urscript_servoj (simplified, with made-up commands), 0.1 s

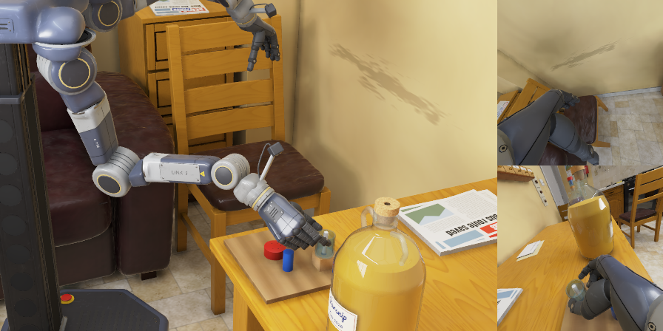R joints -28 22 52 87 -26 -39 76, 618 -357 96, 79 16 -59, 20 -98 0, 27, tips 15 18 124, 15 76 125, 7 43 74, -10 40 66, -22 39 59. L joints 43 96 -83 100 62 -103 103, 520 236 271, 3 -5 -100, -63 -77 2, 96, tips 15 12 123, 21 -106 124, 4 -106 125, -13 -107 122, -28 -104 102. Torso joints 549. Base. Camera 398 -1660 950, 4 88 -47, 100 -3 2
right: servoj([-0.4821, 0.3777, 0.9042, 1.5181, -0.4589, -0.6813, 1.3333])
right: rq_move(184)
right: set_thumb([0.015, 0.018, 0.124])
right: set_index([0.015, 0.076, 0.125])
right: set_middle([0.007, 0.043, 0.074])
right: set_ring([-0.010, 0.040, 0.066])
right: set_little([-0.022, 0.039, 0.059])
left: servoj([0.7566, 1.6835, -1.4400, 1.7455, 1.0767, -1.8015, 1.7984])
left: rq_move(0)
left: set_thumb([0.015, 0.012, 0.123])
left: set_index([0.021, -0.106, 0.124])
left: set_middle([0.004, -0.106, 0.125])
left: set_ring([-0.013, -0.107, 0.122])
left: set_little([-0.028, -0.104, 0.102])
set_torso([0.549])
set_base([0.000, 0.000, 0.0000])

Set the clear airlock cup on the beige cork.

right: servoj([-0.4807, 0.3830, 0.9068, 1.4867, -0.4771, -0.6557, 1.3495])
right: rq_move(165)
right: set_thumb([0.015, 0.013, 0.125])
right: set_index([0.015, 0.081, 0.125])
right: set_little([-0.021, 0.039, 0.059])
set_base([0.000, 0.000, 0.0002])
